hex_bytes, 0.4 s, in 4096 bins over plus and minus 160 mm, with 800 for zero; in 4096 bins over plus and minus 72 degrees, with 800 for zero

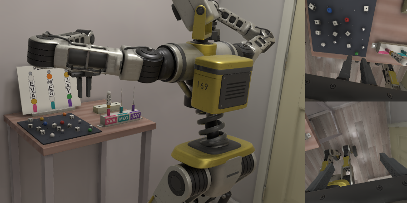R 246 230 1543, 0 100 0, 79 0 61, 110. L -237 358 1274, 0 100 1, 83 -1 55, 21. Base. Camera 501, 2 28 96, 100 -6 0

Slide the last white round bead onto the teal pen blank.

80080080080080080000075446DA727FD7F787BCEA800800800
